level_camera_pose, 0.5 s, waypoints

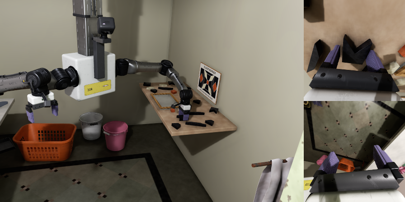R -448 506 973, 0 100 0, -69 0 -73, 94. L 280 794 1633, 0 100 0, -29 0 96, 71. Base. Camera 1636, 2 39 92, 100 -6 0
R388626493500600500431500427094 L570698658500600500471500596071 B500500500

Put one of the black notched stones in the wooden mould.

L570698658500600500471500596050
